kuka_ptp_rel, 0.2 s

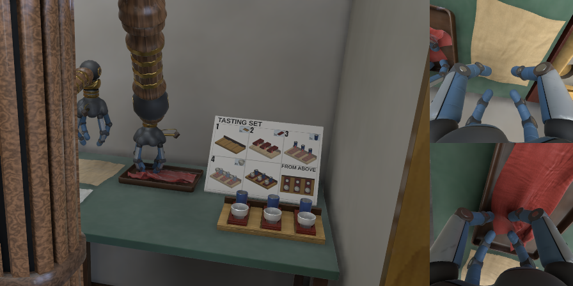R joints -9 33 -12 53 6 -85 -136, 743 -58 25, 0 0 -100, -91 42 0, 50, tips 0 -35 179, 35 0 178, 0 35 178, -34 0 179. L joints -25 25 26 83 -11 -101 -35, 722 176 129, 7 1 -100, -84 54 -5, 66, tips 0 43 179, 43 0 179, 0 -43 179, -43 0 179. Torso joints 561. Base. Camera -776 -558 617, 95 14 -28, 17 -98 6

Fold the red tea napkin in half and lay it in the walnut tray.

R: PTP_REL {A1 -0.08, A2 0.19, A3 -0.01, A4 -0.78, A5 0.05, A6 0.58, A7 0.00}
R: GRIP(50.4)
L: PTP_REL {A1 0.01, A2 0.03, A3 0.00, A4 -0.06, A5 -0.01, A6 0.02, A7 0.00}
L: GRIP(66.1)
